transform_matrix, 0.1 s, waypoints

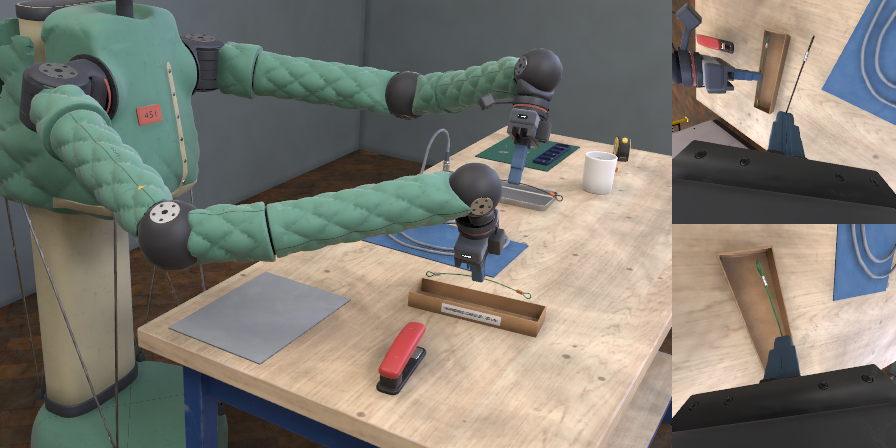R 989 -133 81, -2 42 -91, -6 90 42, 0. L 991 25 219, 2 -44 -90, -7 89 -44, 0. Camera 1392 -1455 720, -43 82 -38, 88 48 4
right matrix: -0.998 -0.058 -0.024 0.989 -0.062 0.904 0.422 -0.133 -0.003 0.423 -0.906 0.081; gripper: 0.000
left matrix: -0.998 -0.065 0.025 0.991 -0.069 0.894 -0.443 0.025 0.007 -0.443 -0.896 0.219; gripper: 0.000

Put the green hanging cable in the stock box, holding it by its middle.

right matrix: -0.999 -0.042 -0.025 0.990 -0.049 0.907 0.419 -0.130 0.005 0.419 -0.908 0.031
left matrix: -0.997 -0.066 0.029 0.991 -0.072 0.895 -0.441 0.025 0.003 -0.442 -0.897 0.219
